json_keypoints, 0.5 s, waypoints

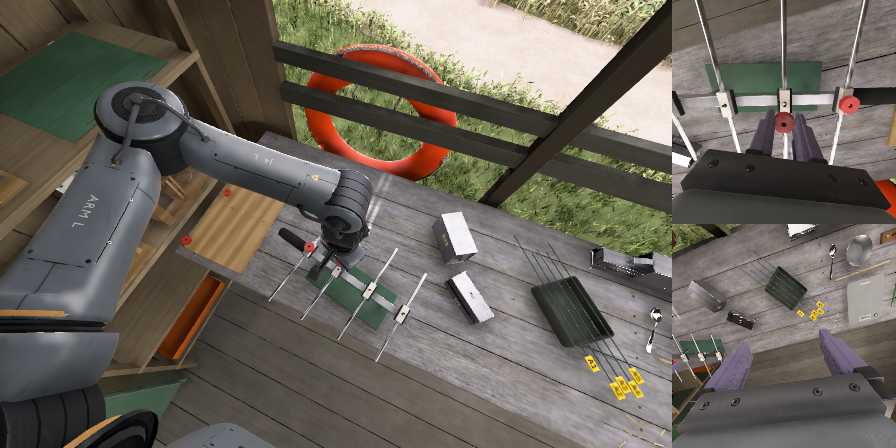R 538 -525 488, 1 1 -100, -10 -99 -1, 94. L 412 97 159, 0 0 -100, 41 91 0, 27. Base. Camera 217 25 798, 40 18 -90, 40 -91 0
{"right": {"points": [536.4, -525.5, 607.8, 543.8, -468.0, 488.3, 532.4, -581.4, 487.3]}, "left": {"points": [412.5, 96.3, 279.0, 421.9, 118.1, 159.0, 402.7, 75.3, 158.9]}, "base": [0.0, 0.0, 0.000]}

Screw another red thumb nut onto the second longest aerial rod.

{"right": {"points": [536.4, -525.5, 607.8, 543.8, -467.9, 488.3, 532.5, -581.4, 487.4]}, "left": {"points": [404.7, 99.6, 258.3, 408.5, 109.2, 138.3, 400.3, 90.9, 138.2]}}
